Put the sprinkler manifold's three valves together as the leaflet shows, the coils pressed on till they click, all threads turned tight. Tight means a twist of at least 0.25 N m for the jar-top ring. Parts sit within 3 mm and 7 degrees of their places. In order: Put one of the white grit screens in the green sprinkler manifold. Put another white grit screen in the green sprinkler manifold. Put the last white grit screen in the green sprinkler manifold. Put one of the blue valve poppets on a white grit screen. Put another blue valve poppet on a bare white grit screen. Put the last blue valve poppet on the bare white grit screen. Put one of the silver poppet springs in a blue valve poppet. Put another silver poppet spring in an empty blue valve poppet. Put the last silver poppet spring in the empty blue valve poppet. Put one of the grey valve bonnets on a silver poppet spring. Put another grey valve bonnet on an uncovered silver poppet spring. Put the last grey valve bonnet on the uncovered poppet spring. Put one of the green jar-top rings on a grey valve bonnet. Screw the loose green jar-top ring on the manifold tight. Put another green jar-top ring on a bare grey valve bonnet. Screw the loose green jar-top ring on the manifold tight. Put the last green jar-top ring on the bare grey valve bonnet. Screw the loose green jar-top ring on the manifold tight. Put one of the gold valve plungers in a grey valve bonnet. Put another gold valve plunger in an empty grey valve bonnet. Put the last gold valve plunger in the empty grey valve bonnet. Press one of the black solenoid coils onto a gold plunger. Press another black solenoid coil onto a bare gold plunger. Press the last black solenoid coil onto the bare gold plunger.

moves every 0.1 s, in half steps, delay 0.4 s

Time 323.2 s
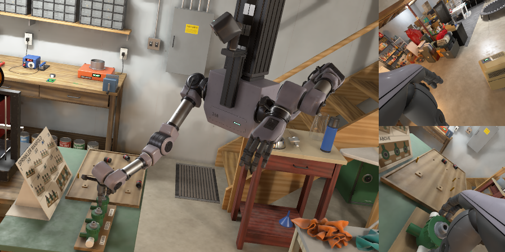C521 R442765671501600500501500600068t515505624i524588626m505588625r489540565l473537559e501699697 L571628537500600500563500577096t515512623i526395624m505394625r484394622l460398603e638575617

R501498502499386503500
R501498502499386503500
R501500502498388501500
R500498500498386501500
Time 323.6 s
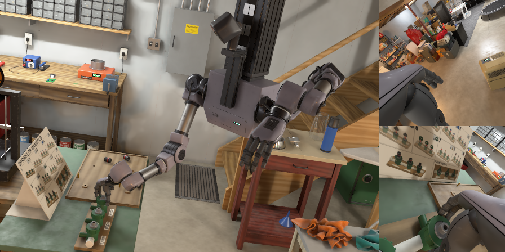C521 R442765671501600500430501571067t515506624i524588626m505588625r489540566l473537560e518712710 L571628537500600500563500577096t515512623i526395624m505394625r484394622l460398603e638575617

R498498501497388502500
R498498501497388502500
R498498501497386499500
R500498500497388499500
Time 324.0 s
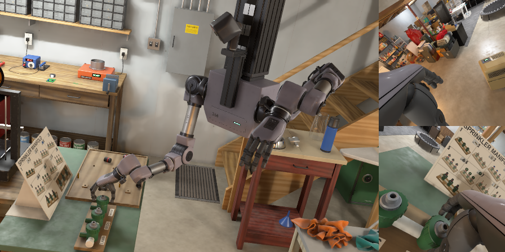C521 R442765671501600501400501499067t515506624i524588626m505588625r489540566l473537560e526719726 L571628537500600500563500577096t515512623i526395624m505394625r484394622l460398603e638575617

R498496501497388499500
R498496501499388498500
R498496501499388498500
R497496499498388497500
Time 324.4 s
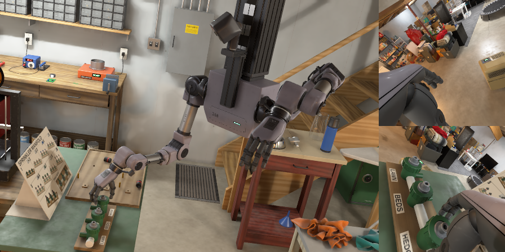C521 R442765671500600501424500436067t515506624i524588626m505588625r489540566l473537560e519720742 L571628537500600500563500577096t515512623i526395624m505394625r484394622l460398603e638575617

R498498501498388497500
R497496499499388498500
R497496499499388498500
R496496498499388498500
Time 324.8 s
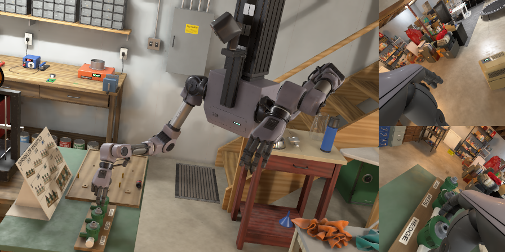C521 R442764671499600501502501400067t515506624i524588626m505588625r489540566l473537560e501715747 L571628537500600500563500577096t515512623i526395624m505394625r484394622l460398603e638575617

R499498498501386497500
R499498498502386499500t500501500i500499500m500498500
R501496497503388501500t500505500i500495500m500495500
R501496497503392501500t500508500i499492500m500492500
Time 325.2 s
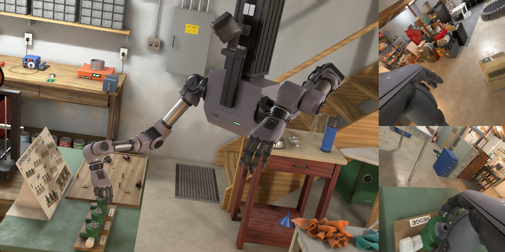C521 R442764672499600500572501431067t515506624i524588626m505588625r489540566l473537560e487707732 L571628537500600500563500577096t515512623i526395624m505394625r484394622l460398603e638575617

R502496499502428499500t500511500i499490500m500490500
Rt500501500i500500499m500499500
R499498503t501506499i500497499m500497499r500500499l500500499
Rt502516498i500493499m500493498r500500497l500500497
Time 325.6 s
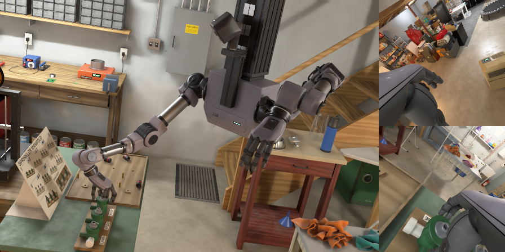C521 R441764671500600499600500503064t515507624i524586626m505586625r489540566l473537560e481692707 L571628537500600500563500577096t515512623i526395624m505394625r484394622l460398603e638575617

Rt502525495i499488499m500488497
R500498500503506501500t502524496r500500497l500500497
R500500500501544502500t502526495i499486499m500485497r500500497l500500498
R498502501500586500500l500500498
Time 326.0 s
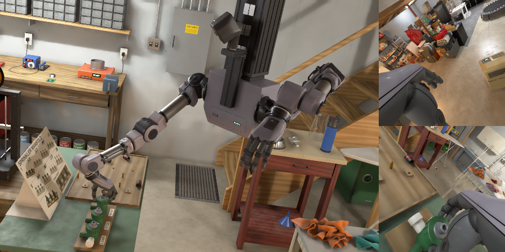C521 R442764671501600499594500534054t514513624i524582625m505582625r489540566l473537559e480683698 L571628537500600500563500577096t515512623i526395624m505394625r484394622l460398603e638575617

R499502503500606500500r500500497l500500498
R498502501499614498500i499486498l500501498
R501502502497612499500t504525495r500501497l500501498
R501502502498612501500
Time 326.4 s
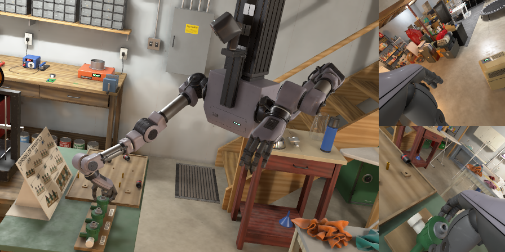C521 R442764671500600500597500522050t515515624i524580625m505581625r489540562l473538556e480686700 L571627537500600500563500577096t515512623i526395624m505394625r484394622l460398603e638575617

R500502500498614501500r500501498l500501498
R500502500497614499500
R500502500497610499500
R500502500498614501500t502526495m500486497r500501499l500501499
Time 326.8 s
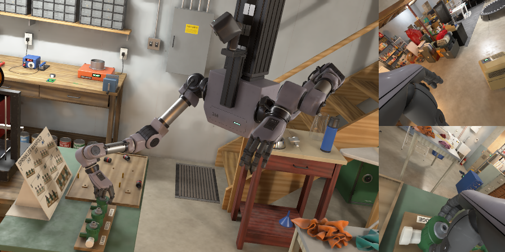C521 R442764671500600501586500449050t514515624i523580625m505580625r488541559l473538553e484703724 L571628537500600500563500577096t515512623i526395624m505394625r484394622l460398603e638575617

R500502500498614501500
R500502500498612501500
R500502500501610502500
R499502498501614502500
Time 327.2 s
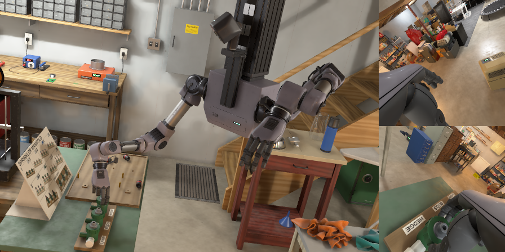C521 R442764671501600501524501403050t515515624i523580625m505580625r488542557l472539551e495713744 L571628537500600500563500577096t515512623i526395624m505394625r484394622l460398603e638575617

R499502498501612502500
R499502498501614502500
R499502498502612503500
R499502498504610502500
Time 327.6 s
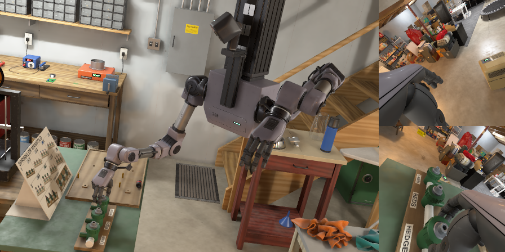C521 R442764671501600500447501415050t515515624i523579625m505580625r488542556l472540551e513719746 L571628537500600500563500577096t515512623i526395624m505394625r484394622l460398603e638575617

R497504499503614501500
R497504499503612501500
R497502499503612501500
R498502501503612501500
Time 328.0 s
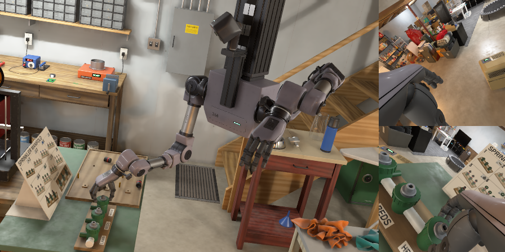C521 R442764671501600499403501477050t515514624i523579625m505579625r488542556l472540551e526720732 L571628537500600500563500577096t515512623i526395624m505394625r484394622l460398603e638575617

R498502501502612499500
R498502501502614499500
R498502501502614499500
R498502501502612499500t503521497i499491499m500491498
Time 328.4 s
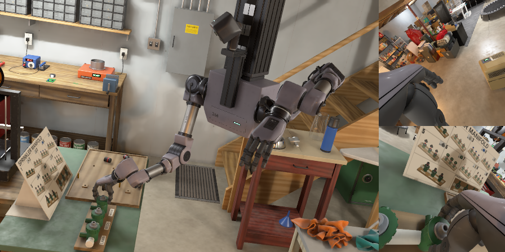C521 R442765671500600499416501554050t514514624i523578625m505579625r488542556l472540551e521715715 L571628537500600500563500577096t515512623i526395624m505394625r484394622l460398603e638575617

R498502501502612499500t501507500i500497500m500497500
R498502501502606499500t501499500i500501500m500499500
R501500502501570497500m500499500
R501500502499530498500t501499500m500499500
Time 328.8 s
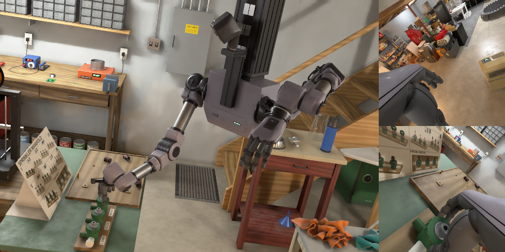C521 R442765671500600499479501598050t513514624i523578625m505579625r488542556l472540551e506703701 L571628537500600500563500577096t515512623i526395624m505394625r484394622l460398603e638575617

Rt501499500i500501500m500500499
Rt501497500i500503500m500502500
Rt501494500i501507500m500507500r500499503l500499502
Rt501494500i501507500m500507500r500499505l501498505
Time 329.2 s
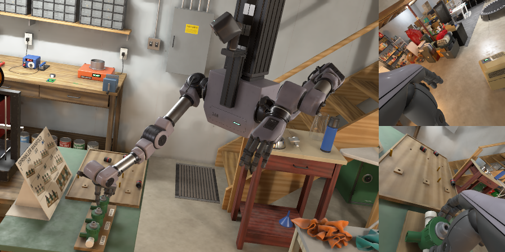C521 R441765671500600501545500589054t513512624i524580625m505581625r488542556l472540551e490687692 L571628537500600500563500577096t515512623i526395624m505394625r484394622l460398603e638575617

Rt501496500m500504500r500499505l501498506
Rt501499500r500499506l500499505
R499500498500472500500r500499505l500500504
R499500498500430500500r500499504
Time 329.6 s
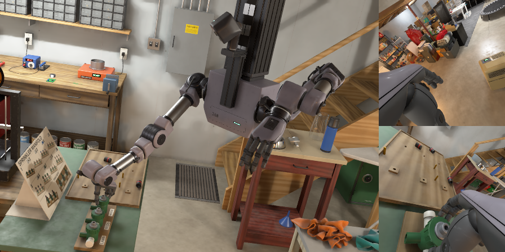C521 R441765671500600500548500588060t514509624i524583625m505584625r488542557l472540551e490687692 L571628537500600500563500577096t515512623i526395624m505394625r484394622l460398603e638575617

R504504500500400500500
R504502500501390502500
R502500499501390502500
R502500499501388502500
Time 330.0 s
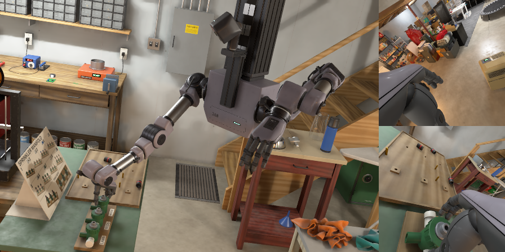C521 R441765671500600500541500591068t515505624i524588625m505588625r489540564l473538558e491688693 L571628537500600500563500577096t515512623i526395624m505394625r484394622l460398603e638575617

R503502501501388502500
R501502502499390503500
R503500501498388501500
R503500501498388501500
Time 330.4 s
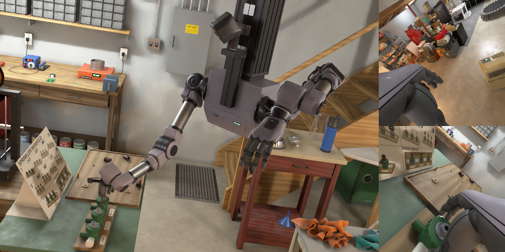C521 R441765670501600500470501595067t515505624i524588625m505588625r489540566l473538559e507704702 L571628537500600500563500577096t515512623i526395624m505394625r484394622l460398603e638575617

R501500502498388501500
R501500502499388503500
R499498503498388501500
R501498502498390501500
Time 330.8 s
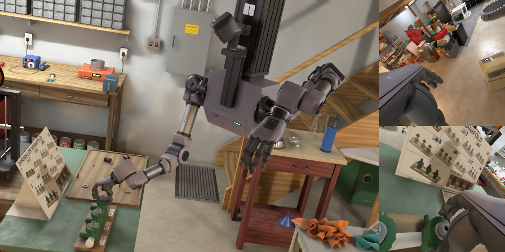C521 R442765671501600500411501546067t515505624i524588625m505588625r489540566l473538559e522715716 L571628537500600500563500577096t515512623i526395624m505394625r484394622l460398603e638575617

R499498503496390500500
R500498500497388499500
R498498501497388499500
R500498500497390499500
